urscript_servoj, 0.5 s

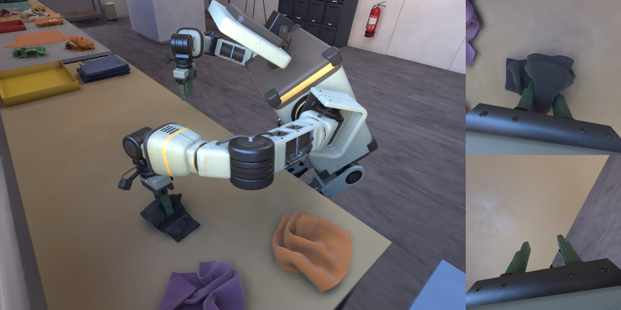R joints 134 45 -79 112 103 -103 -84, 469 -200 134, 1 0 -100, -45 -89 -1, 54. L joints 139 42 -110 85 -84 97 73, 562 330 28, -16 26 -95, 51 -80 -31, 31. Torso joints 280. Base. Camera 461 872 626, -14 -78 -61, -98 17 0
servoj([2.3471, 0.7905, -1.3798, 1.9634, 1.7923, -1.8035, -1.4600]) # right
rq_move(129) # right
servoj([2.4323, 0.7262, -1.9284, 1.4882, -1.4599, 1.7001, 1.2775]) # left
rq_move(182) # left
set_torso([0.280])
set_base([0.000, 0.000, 0.0000])

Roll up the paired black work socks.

servoj([2.4368, 0.8165, -1.8825, 1.5531, -1.4491, 1.6229, 1.2649]) # left
rq_move(205) # left
set_base([0.000, 0.000, 0.0002])
